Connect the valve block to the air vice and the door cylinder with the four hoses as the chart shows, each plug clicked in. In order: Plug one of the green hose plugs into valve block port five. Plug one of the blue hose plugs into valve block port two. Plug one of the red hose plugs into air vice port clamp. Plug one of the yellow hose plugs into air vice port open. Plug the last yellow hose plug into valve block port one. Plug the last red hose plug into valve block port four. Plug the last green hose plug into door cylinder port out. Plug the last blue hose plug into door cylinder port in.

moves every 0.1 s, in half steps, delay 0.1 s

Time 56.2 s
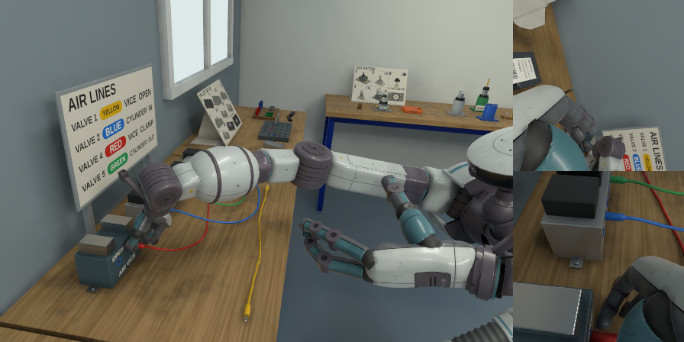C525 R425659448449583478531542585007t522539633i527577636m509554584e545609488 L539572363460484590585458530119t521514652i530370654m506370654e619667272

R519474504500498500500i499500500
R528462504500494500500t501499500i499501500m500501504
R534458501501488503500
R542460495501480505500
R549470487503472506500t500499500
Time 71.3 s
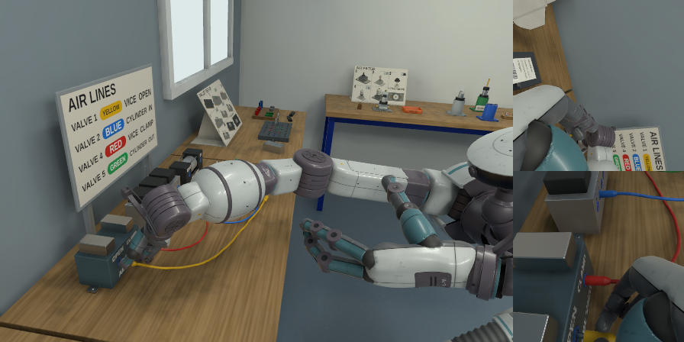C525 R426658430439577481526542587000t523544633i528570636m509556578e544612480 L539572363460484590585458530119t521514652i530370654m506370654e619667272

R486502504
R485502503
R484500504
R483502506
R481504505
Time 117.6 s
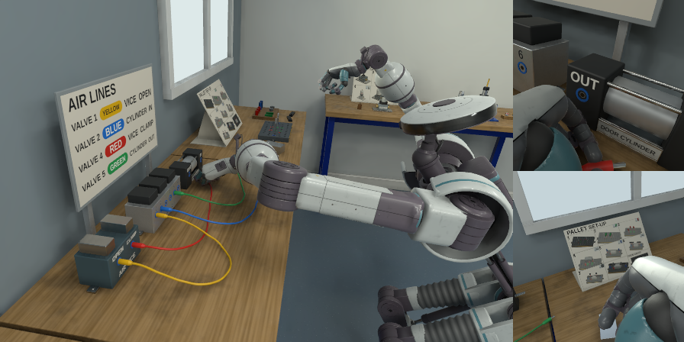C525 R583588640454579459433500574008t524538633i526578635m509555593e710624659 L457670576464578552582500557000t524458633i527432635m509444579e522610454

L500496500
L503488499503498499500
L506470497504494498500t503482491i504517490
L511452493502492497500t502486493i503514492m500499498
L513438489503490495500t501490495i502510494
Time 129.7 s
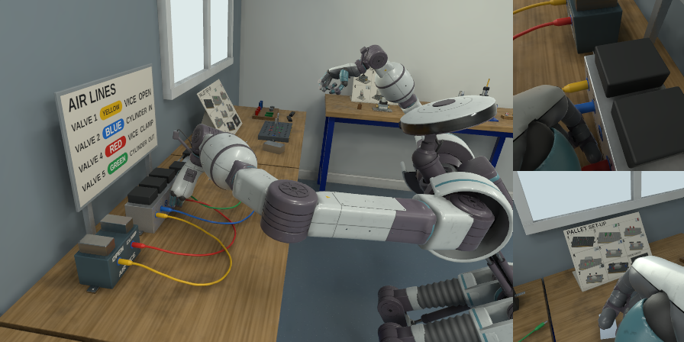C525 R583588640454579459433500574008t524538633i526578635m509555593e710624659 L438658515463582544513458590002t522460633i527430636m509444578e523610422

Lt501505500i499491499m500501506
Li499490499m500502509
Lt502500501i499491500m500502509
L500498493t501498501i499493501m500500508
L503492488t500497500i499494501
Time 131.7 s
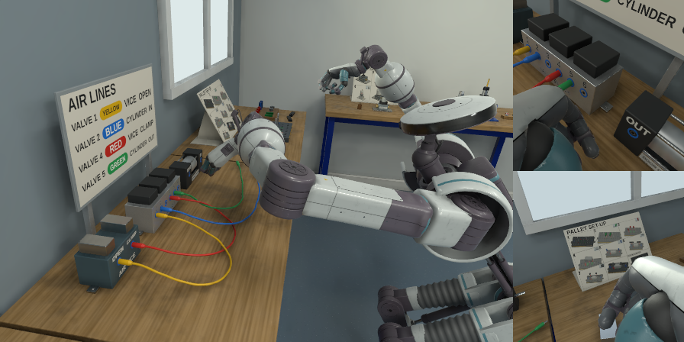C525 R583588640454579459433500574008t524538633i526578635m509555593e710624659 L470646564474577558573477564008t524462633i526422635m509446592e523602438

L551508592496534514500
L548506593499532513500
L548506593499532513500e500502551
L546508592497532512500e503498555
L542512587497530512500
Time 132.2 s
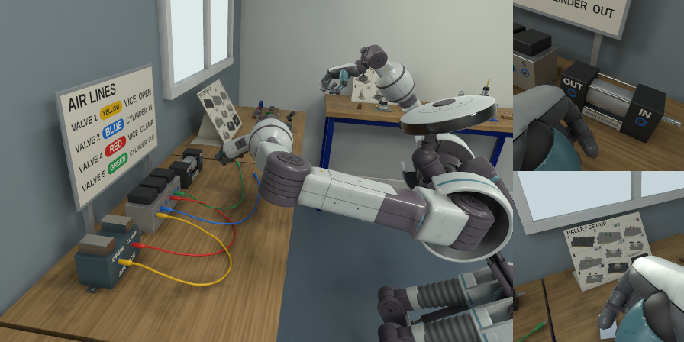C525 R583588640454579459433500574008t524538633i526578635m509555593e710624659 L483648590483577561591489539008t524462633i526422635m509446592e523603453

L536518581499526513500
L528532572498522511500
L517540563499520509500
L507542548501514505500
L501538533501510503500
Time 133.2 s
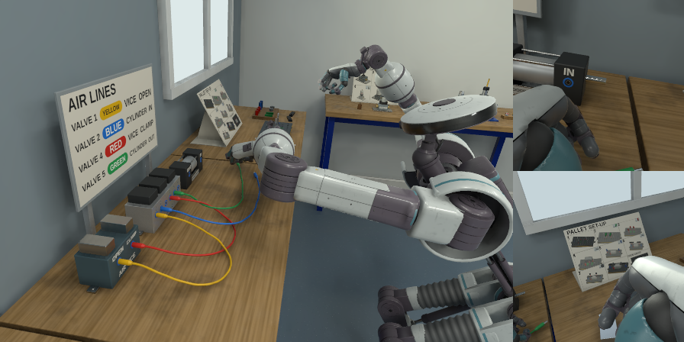C525 R583588640454579459433500574008t524538633i526578635m509555593e710624659 L491661612490577563599500516008t524462633i526422635m509446592e523610468

L496506511500498500500
L490514524
L488528537500496500500
L486534540
L491530532
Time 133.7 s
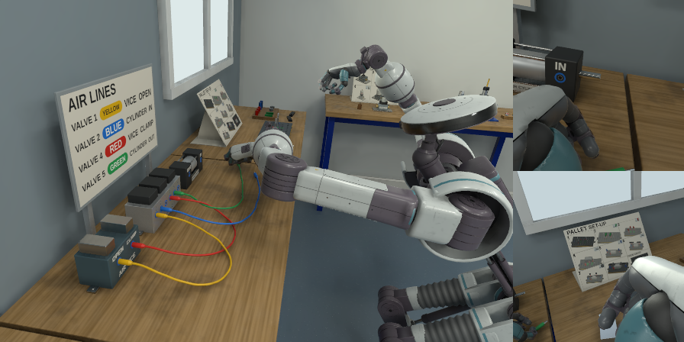C525 R583588640454579459433500574008t524538633i526578635m509555593e710624659 L488666619489577563598500518008t524462633i526422635m509446592e525614476

L494520518
L499510506
hold
hold
hold
hold
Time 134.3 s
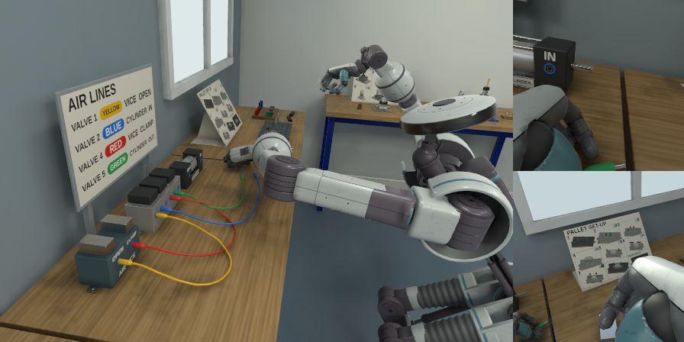C525 R583588640454579459433500574008t524538633i526578635m509555593e710624659 L487668621488577563598500519008t524462633i526422635m509446592e525616478

L500504500
L500506500
L500508500
L500506500e501494503
Le501494503
hold
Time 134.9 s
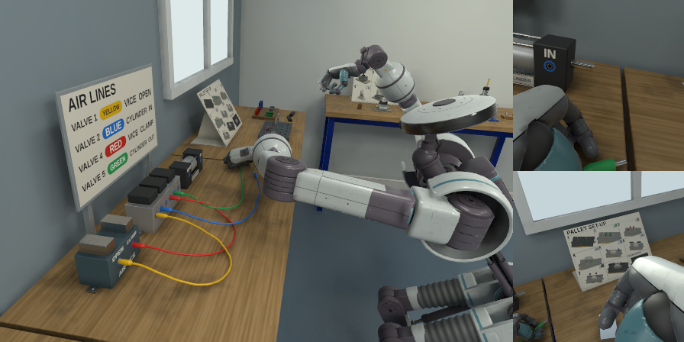C525 R583588640454579459433500574008t524538633i526578635m509555593e710624659 L487670621488577563598500519008t525462633i526422635m509446592e525616478

Lt499497500i500501500
Lt499494500i500504500
hold
Lt499501500i500504500
Lt500503500i501504500
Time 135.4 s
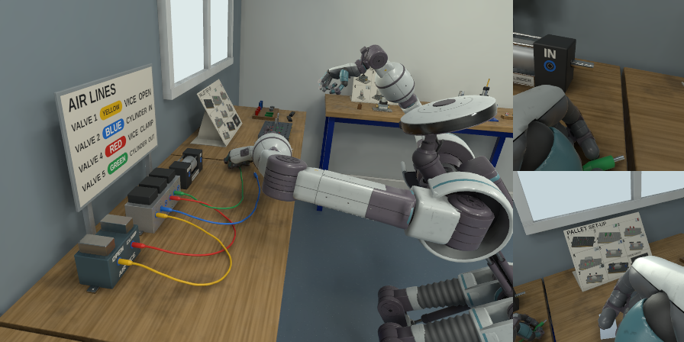C525 R583588640454579459433500574008t524538633i526578635m509555593e710624659 L488670621488577563598500519002t525457633i527425635m509446592e525616478

Li501505500
Lt500497499i500503499
Lt501488496i502509495m500500497
Lt502480491i503516490m500501496
Lt502484492i503514492m500500496
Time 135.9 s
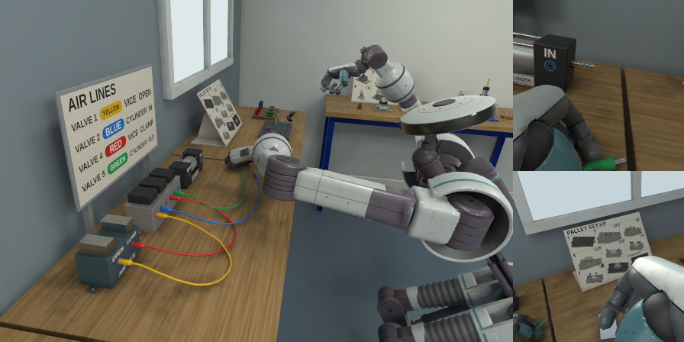C525 R583588640454579459433500574008t524538633i526578635m509555593e710624659 L488670621488577563598500519000t525457632i528429635m509446591e525616478

Lt501489495i500511494m500500496
Lt501491497i498508496m500500496
Lm500500496
Lt501489496i501511495m500500496
Lt502487494i502513493m500500496
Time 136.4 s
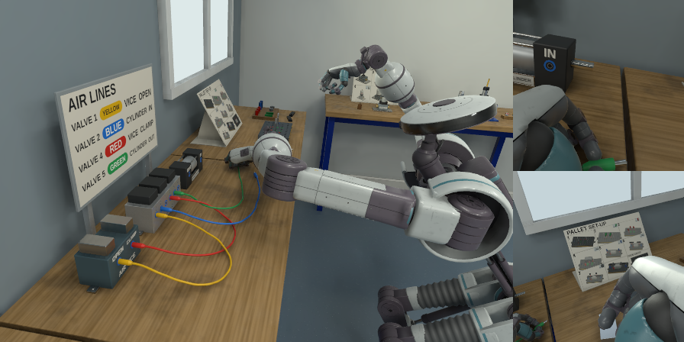C525 R583588640454579459433500574008t524538633i526578635m509555593e710624659 L488670621488577563598500519000t524456633i528429635m509446584e525616478

Lt502484492i502516491m500500496
L500494500501498498500t503482491i503517490m500499497
L500482500501494498500t503480489i499519488
L500462496501490498500t504482490i499517489m500498499
L501446494502488497500t504484491i504516490m500499499
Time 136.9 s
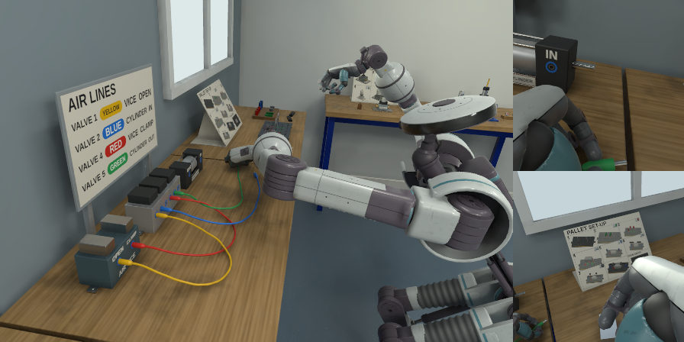C525 R583588640454579459433500574008t524538633i526578635m509555593e710624659 L487667621487577563598499522000t523455633i527429636m509445579e526614479

L502436489503484495500t503488494i502512493m500499498
L499432486504482493500t503492496i502509495
L495442476503478490500t503491496
L489458463503474490500t502488494i502512493m500500501
L481478449503470490500t502490495i502510494
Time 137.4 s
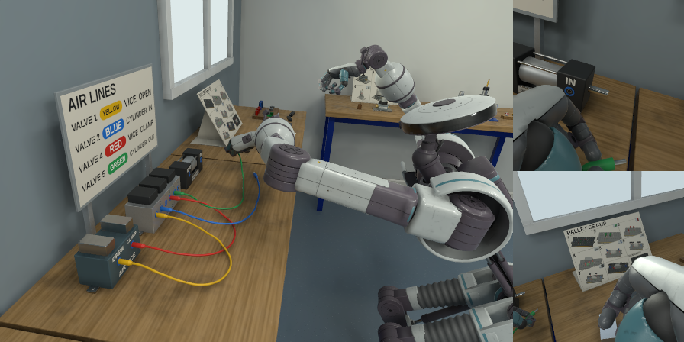C525 R583588640454579459433500574008t524538633i526578635m509555593e710624659 L487651616481575563592492538000t524456633i527429636m509444577e527606478

L475492439504468489500t502488494i502512493
L473500436505466487500t503486493i503514492
L474502434505466487500t503484492i503515491
L473504431504464489500t503482491i504517489
L473504431505464487500t503480490i504519488
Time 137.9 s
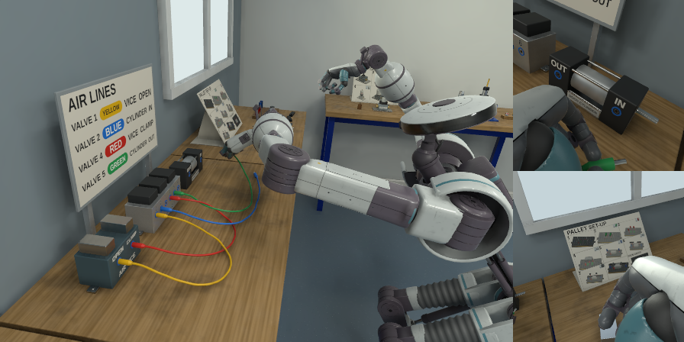C525 R583588640454579459433500574008t524538633i526578635m509555593e710624659 L479649599470574560575479563000t524456633i527429636m509444578e525606470

L472504433505466487500
L470502432505466487500e495498476
L470502432504464486500
L472502433503464488500
L474504434504466489500
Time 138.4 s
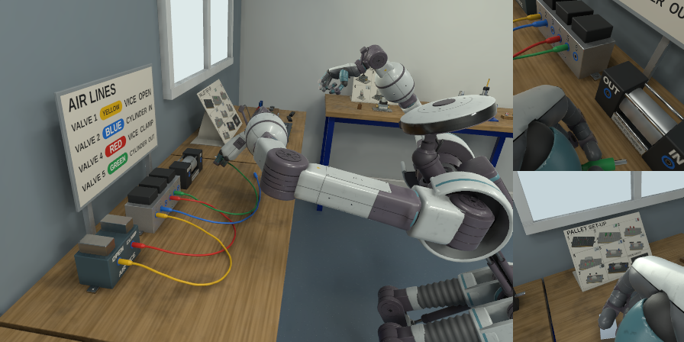C525 R583588640454579459433500574008t524538633i526578635m509555593e710624659 L471649580460575552547468582000t524455633i528429636m509444578e523607463

L471504435505466487500
L469506438505468487500
L470510448504470489500
L469518461503474490500
L469528477502480492500
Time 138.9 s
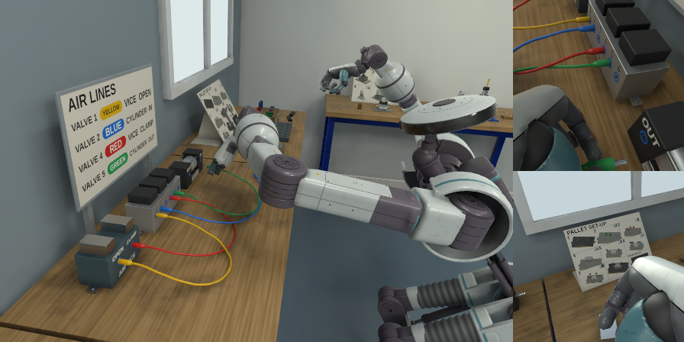C525 R583588640454579459433500574008t524538633i526578635m509555593e710624659 L463651564454577544517459590000t524455633i528429636m509444578e522610458

L470532492500486496500
L474530501499492497500
L480524502501494498500
L487516502t503484492i503516490
Lt502488494i502513492m500500498
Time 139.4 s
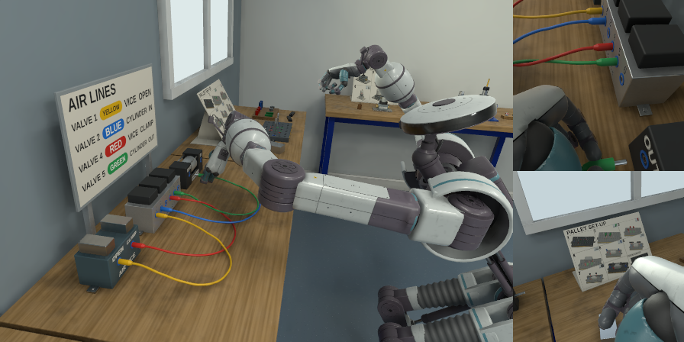C525 R583588640454579459433500574008t524538633i526578635m509555593e710624659 L457658562453579540507458590000t524455633i528429636m509444578e522614461

Lt502492496i502509495
Lm500500499
Lm500500501
L499500502
L492498502499502502500
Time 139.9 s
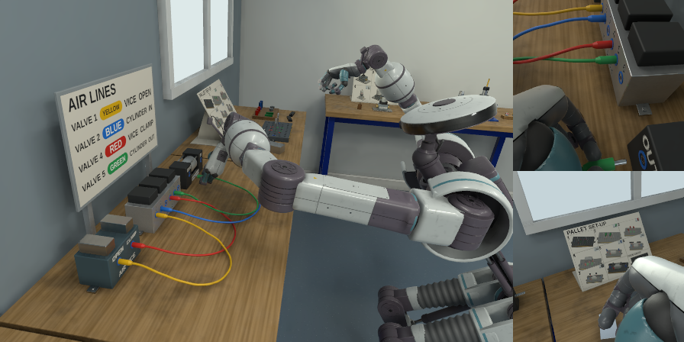C525 R583588640454579459433500574008t524538633i526578635m509555593e710624659 L456659562453578540506458590000t524456633i527429636m509444577e522614462

L487496502500502504500
L485496503501502505500
L485498503501504505500
hold
hold
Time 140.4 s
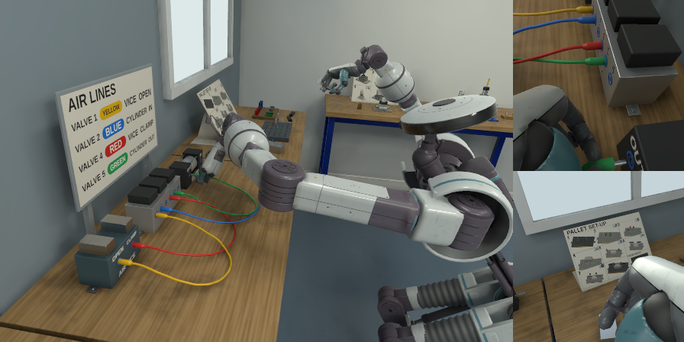C525 R583588640454579459433500574008t524538633i526578635m509555593e710624659 L452658563451577542510458590000t524456633i527429636m509444578e522614462

hold
hold
L497500501
L495500501
L493500500498500499500
L491500499
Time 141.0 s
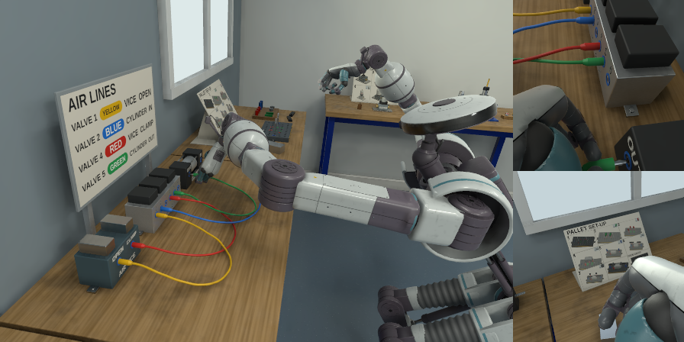C525 R583588640454579459433500574008t524538633i526578635m509555593e710624659 L451658563451577541510458590000t524456633i527429636m509444578e522614463

L490498501
L492500502
hold
Lt502491496i502510494m500500501
Lt502489495i502512493
Lt502487494i502514492
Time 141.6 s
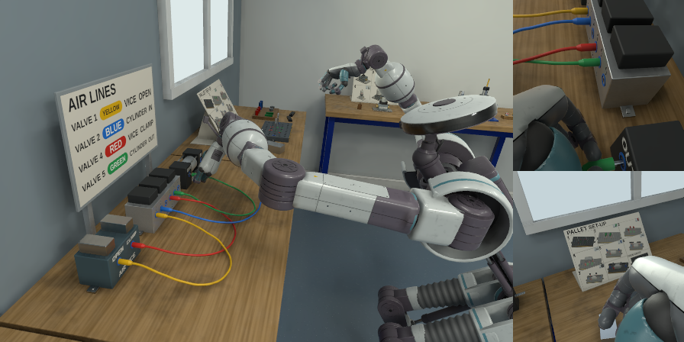C525 R583588640454579459433500574008t524538633i526578635m509555593e710624659 L450658563451577541510458590000t523456633i527429636m509444578e522614464

L496500500t503484492i504517490
L490500501t503482490i504518488
L487500502t503481490i504519488
L485502503t504481490i504519487
L486502504
L485500503
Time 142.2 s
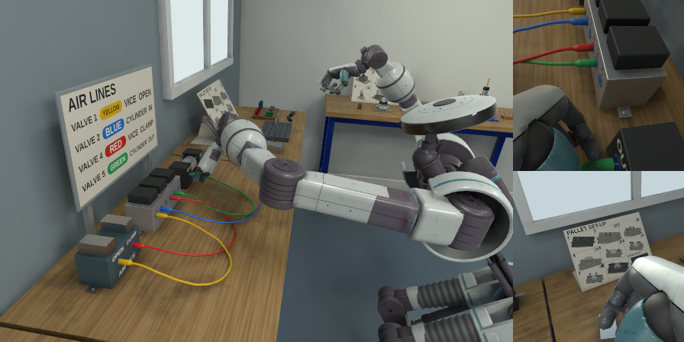C525 R584588640454579459433500574008t524538633i526578635m509555593e710624659 L448658564451577541510458590000t523455632i528429636m509444578e523614465

L482500503
L479502504
L479504504
L479504504
L477502503
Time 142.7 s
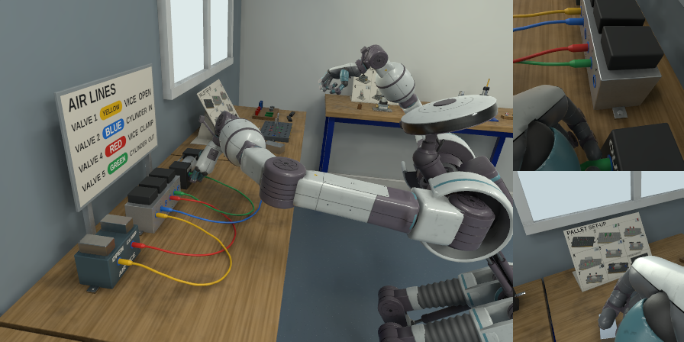C525 R584588640454579459433500574008t524538633i526578635m509555593e710624659 L446657564451577541510458590000t521455632i528428636m509444578e523614466

L477504503
hold
L497504501
L496504500
hold
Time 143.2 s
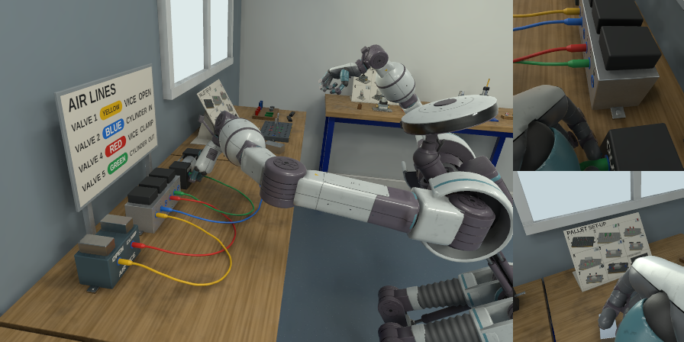C525 R584588640454579459433500574008t524538633i526578635m509555593e710624659 L446657564451577541510458590000t521455632i528428636m509444578e523614466

hold
hold
hold
L501504498
L505504499
L505502499
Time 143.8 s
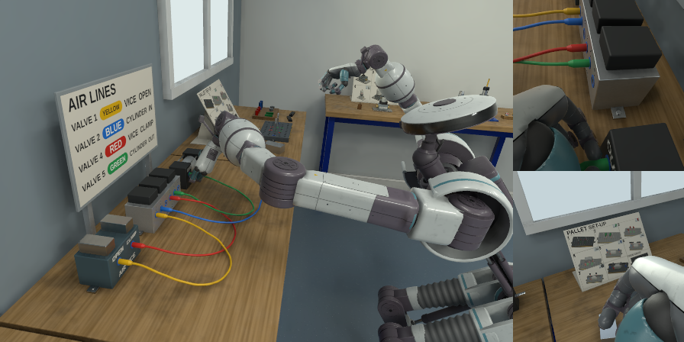C525 R583588640454579459433500574008t524538633i526578635m509555593e710624659 L446657564451577541510458590000t521455632i528428636m509444578e523614466

hold
hold
L500500500
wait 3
Lt503488494i501512493
Lt500498499i500502499
Lt500501500i501500500
L503500499i501499500
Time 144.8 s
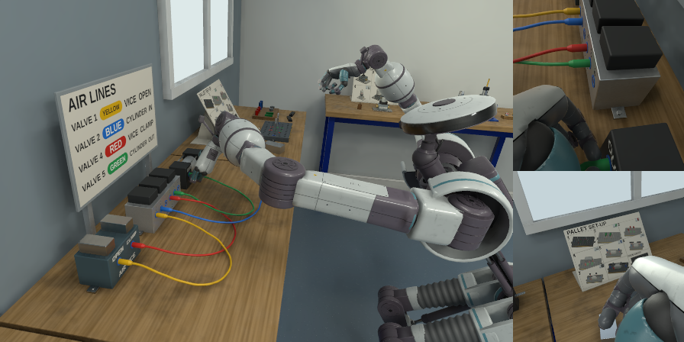C525 R583588640454579459433500574008t524538633i526578635m509555593e710624659 L446657564451577541510458590000t521456632i528428636m509444578e523614466

Lt501501500i500499500
Lt501501500i500499500
Lt500504500i499496500
hold
Lm500500501
Lt501500501m500501506
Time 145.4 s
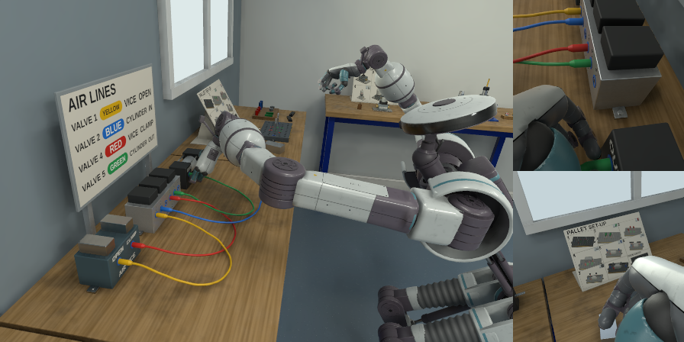C525 R583588640454579459433500574008t524538633i526578635m509555593e710624659 L446657564451577541510458590006t522460632i527423636m509444579e523614466

L501498498t502500501m500502509
L506492497i499500500m500502509
L513482494i499500499m500500507
L521472491500502500500t501500500m500500505
L530464492499506502500t501501500i500499500
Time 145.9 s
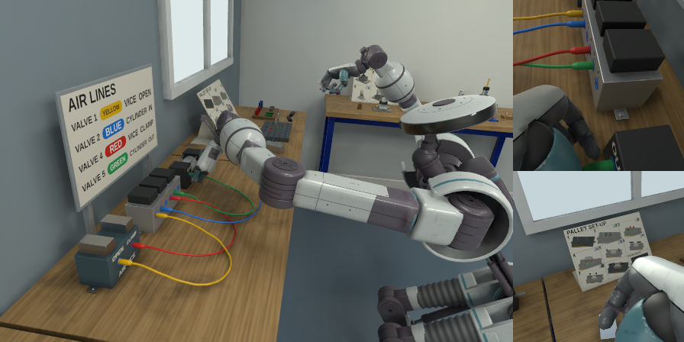C525 R583588640454579459433500574008t524538633i526578635m509555593e710624659 L448655563451577541510458590006t523460633i526423635m509446590e522612463

L538460494498514503500
L546462501496522507500
L552470510493528508500t500501500
L555480516492532509500t500501500i500499500
L557490517492532509500m500500501
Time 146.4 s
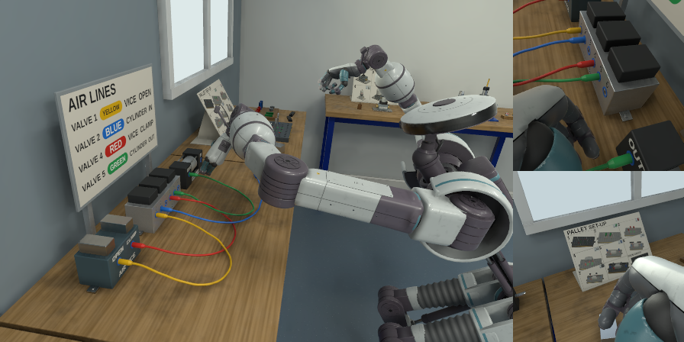C525 R583588640454579459433500574008t524538633i526578635m509555593e710624659 L461645564455576547529463588007t524461633i527422636m509446592e522606454

L559498518492534509500
L559502518492534509500
L560506516494534510500
L560506516494536510500
L560506516492536509500
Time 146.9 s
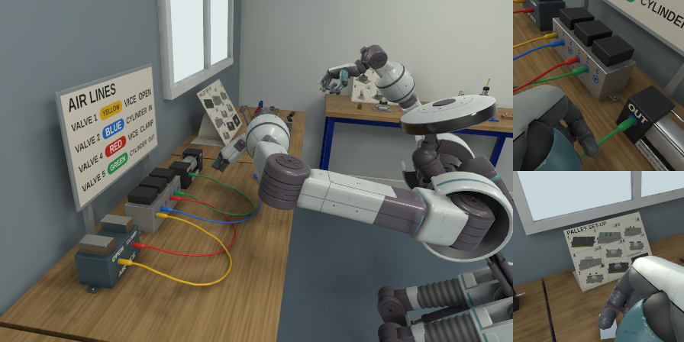C525 R583588640454579459433500574008t524538633i526578635m509555593e710624659 L477646569463575555559474576008t524462633i527421636m509446593e522604447

L560506516492534509500
L561508519494534510500
L559508518494534510500
L557508517492534509500
L557510517492534509500
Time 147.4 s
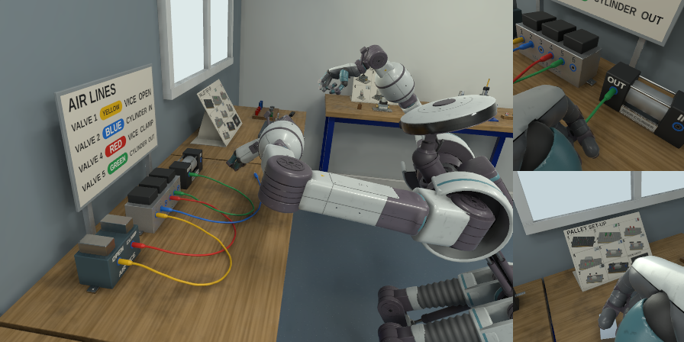C525 R583588640454579459433500574008t524538633i526578635m509555593e710624659 L494648574474576559583486554008t524462633i527421636m509446593e522603443

L555518521494532510500e501496491
L551530520495530509500
L544538521496528507500
L533542519496522507500
L524540514497518505500
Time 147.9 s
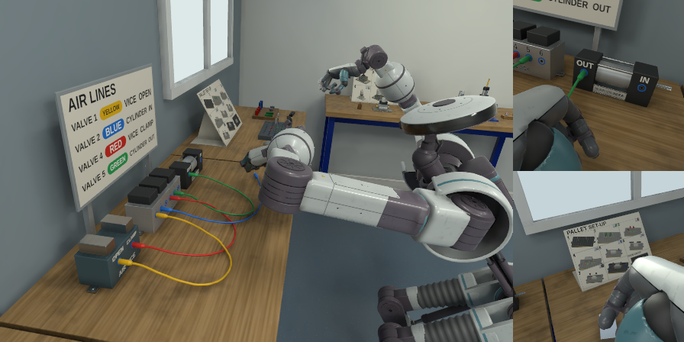C525 R583588640454579459433500574008t524538633i526578635m509555593e710624659 L508655579484578560595497530008t524462633i527421636m509446593e522605443

L516528509498512503500
L509516505499506502500
L505508503
hold
hold
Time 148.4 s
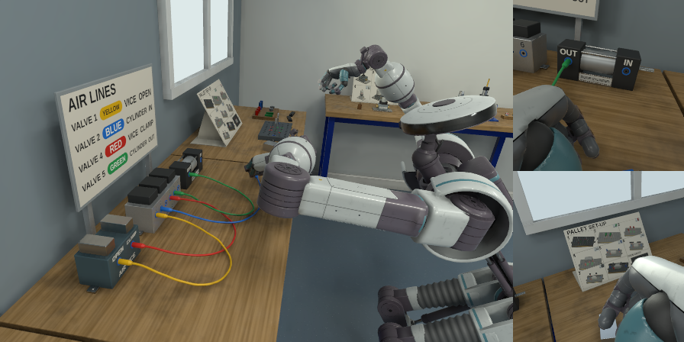C525 R583588640454579459433500574008t524538633i526578635m509555593e710624659 L512660581486579560597500523008t524462633i527421636m509446593e522607444

L494506510500502500500
L490516522
L488528532498502499500
L487534539
L490530529500502500500
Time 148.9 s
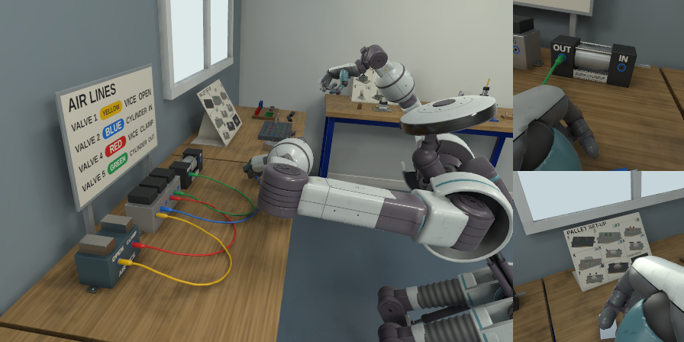C525 R583588640454579459433500574008t524538633i526578635m509555593e710624659 L509665586487579560598499521008t524462633i527421636m509446593e521611449

L495522516
hold
hold
L500500500
hold
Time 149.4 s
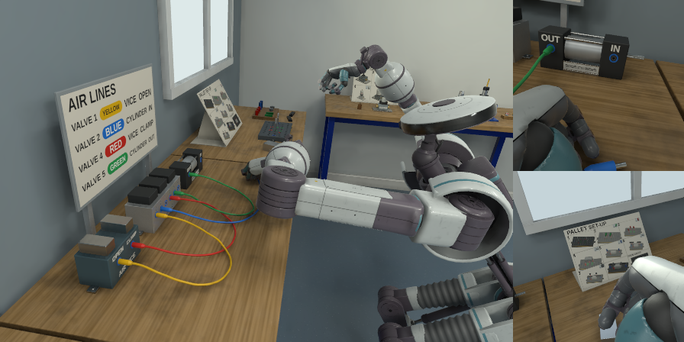C525 R583588640454579459433500574008t524538633i526578635m509555593e710624659 L508669589488579560598500521008t524462633i527421636m509446593e521613451

hold
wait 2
L499504502
L499506502
L500506500
L500504500
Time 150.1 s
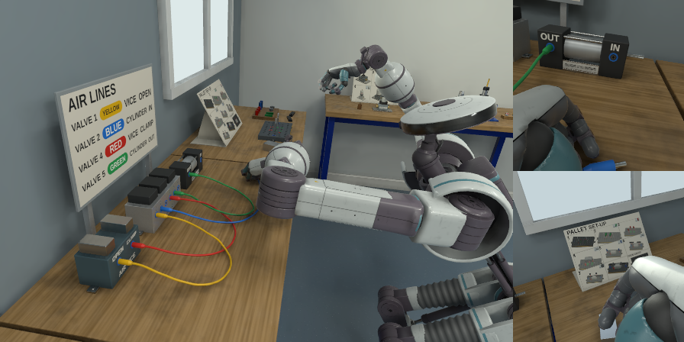C525 R583588640454579459433500574008t524538633i526578635m509555593e710624659 L508670590488579560598500521008t524462633i527421636m509446593e521613451

hold
Lt500498500i500502500
Lt500495500i500505500
Li500505500
Lt499500500i501505500
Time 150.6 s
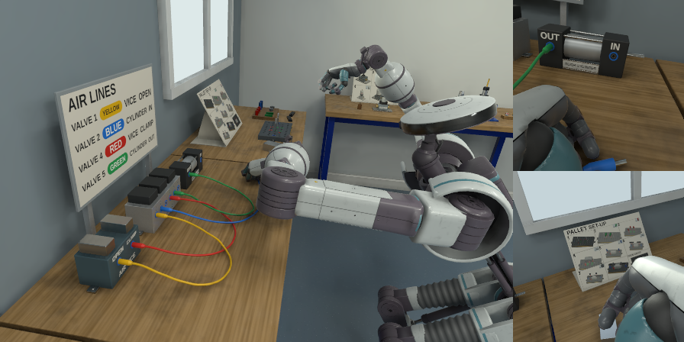C525 R583588640454579459433500574008t524538633i526578635m509555593e710624659 L508670590488579560598500521003t524459633i527425636m509446593e521613451

Lt500503500i501505500
Lt500498499i501504498m500500499
Lt501488495i502510494m500500497
L500500500t502480491i503516490m500501496
Lt502481490i503517490m500500496
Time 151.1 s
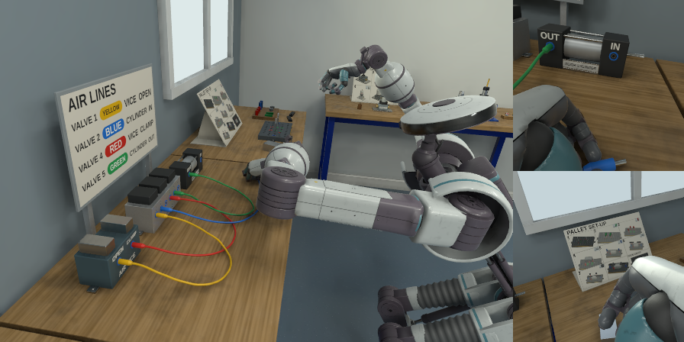C525 R583588640454579459433500574008t524538633i526578635m509555593e710624659 L508670590488579560598500521000t524457632i528430635m509446591e521614451

Lt502485494i502514493m500500496
Lt502490496i502510495m500500496
Lt502491497i502509496m500500496
Lm500500496
Li501509495m500500496
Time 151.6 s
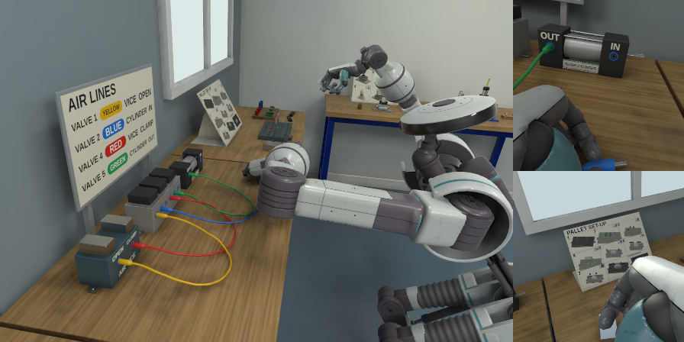C525 R583588640454579459433500574008t524538633i526578635m509555593e710624659 L508670590488579560598500521000t524456633i528430636m509446584e521613451

L500498500e502490501
L501490498501496498500t501491496m500499497
L501474498502492497500
L500458496503486495500
L500442493503480495500m500499499
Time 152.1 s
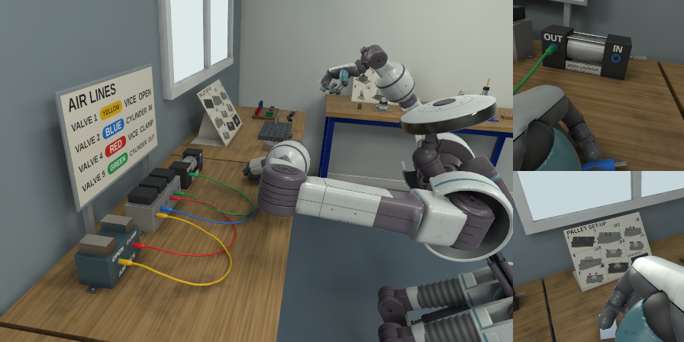C525 R583588640454579459433500574008t524538633i526578635m509555593e710624659 L508666589487579560597498525000t523456633i527430635m509445580e521610452

L500432493504476493500
L496434495505474491500t502488494i502512493
L486448501504472489500t503486493i503514492
L472466505504470489500t503484492i503515491
L459482511504466489500t503482490i503517489
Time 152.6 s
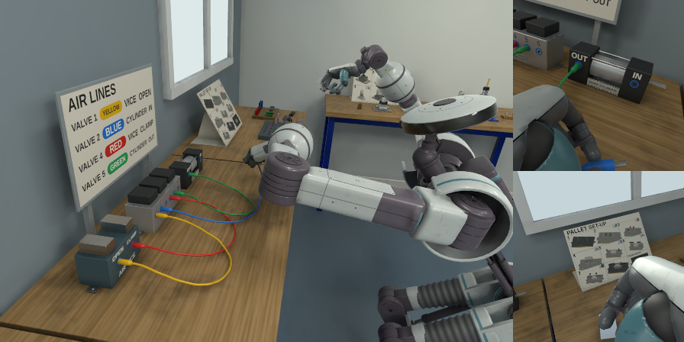C525 R584588640454579459433500574008t524538633i526578635m509555593e710624659 L506650588479577560588488546000t524456633i528430636m509444579e523604457

L453494514507466488500t503480489i503519488
L450500515507466488500
L448502514504464489500
L450500515504464489500
L449500516506464490500
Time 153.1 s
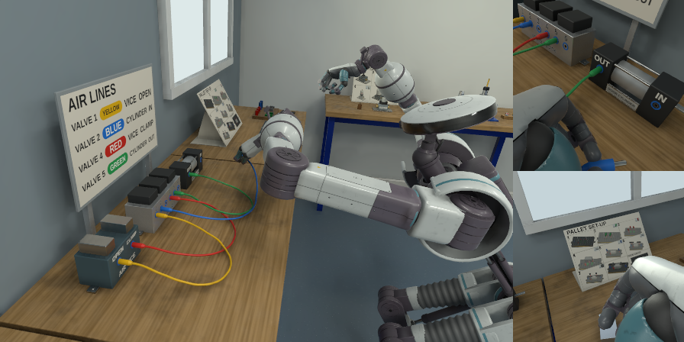C525 R583588640454579459433500574008t524538633i526578635m509555593e710624659 L492649591469577556566475571000t523456633i527430635m509444579e524607470

L449502516506464490500
L449502516506466490500
L449500516507466488500
L448502514506464490500
L450506515506466490500
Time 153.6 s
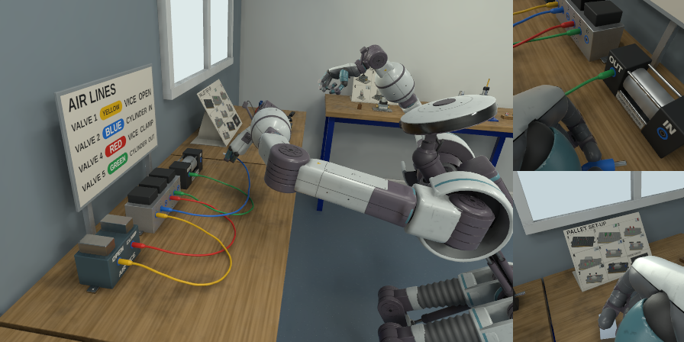C525 R583588640454579459433500574008t524538633i526578635m509555593e710624659 L478649596461578549536464586000t523456633i527430635m509444579e529610485

L453510514505470491500
L455518511504474493500
L460528509505480496500
L465532508504486498500
L474530506501490498500
